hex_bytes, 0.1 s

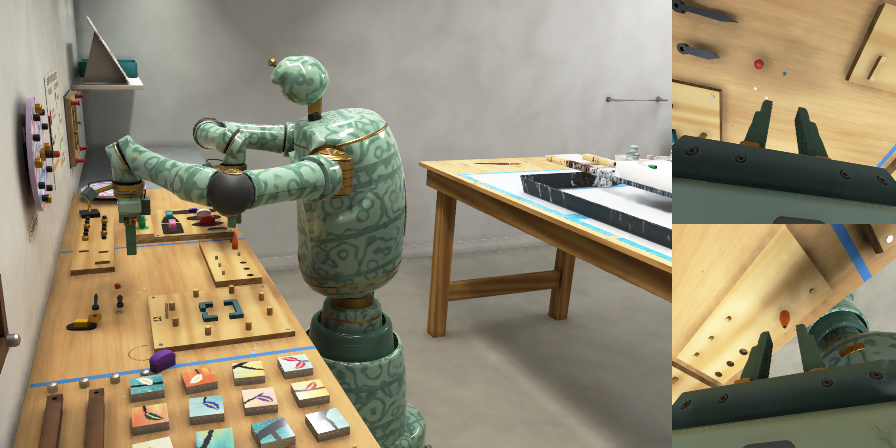R -255 464 1576, 0 100 -1, 20 1 98, 31. L -454 465 1347, -1 100 0, -33 0 94, 30. Base. Camera 557, 1 28 96, 100 -3 0

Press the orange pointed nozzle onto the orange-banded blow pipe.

7F681187E800800800B7D800800800800800800BAD800800800
